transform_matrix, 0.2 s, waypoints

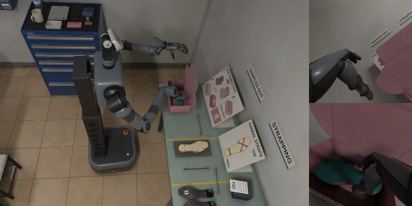R 581 60 66, -1 29 -96, 100 -7 -3, 58, tips 17 9 124, 27 84 125, 6 84 125, -13 40 64. L 600 307 304, 65 -16 -75, -73 17 -67, 96, tips 17 13 122, 29 -106 123, 6 -107 125, -18 -107 121. Base. Camera 79 -969 1543, 16 55 -82, 98 -16 9
right matrix: 0.077 0.997 -0.010 0.581 0.956 -0.071 0.285 0.060 0.284 -0.031 -0.958 0.066; gripper: 0.058; thumb: 0.017 0.009 0.124; index: 0.027 0.084 0.125; middle: 0.006 0.084 0.125; ring: -0.013 0.040 0.064
left matrix: -0.233 -0.726 0.647 0.600 -0.972 0.174 -0.156 0.307 0.001 -0.665 -0.746 0.304; gripper: 0.096; thumb: 0.017 0.013 0.122; index: 0.029 -0.106 0.123; middle: 0.006 -0.107 0.125; ring: -0.018 -0.107 0.121
base: 0.000 0.000 0.000

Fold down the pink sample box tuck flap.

right matrix: 0.077 0.997 -0.009 0.579 0.954 -0.070 0.293 0.050 0.291 -0.031 -0.956 0.106; index: 0.026 0.084 0.125; middle: 0.006 0.083 0.125; ring: -0.013 0.040 0.065
left matrix: -0.199 -0.700 0.686 0.612 -0.980 0.143 -0.139 0.255 0.000 -0.700 -0.714 0.314
base: 0.000 0.000 -0.001
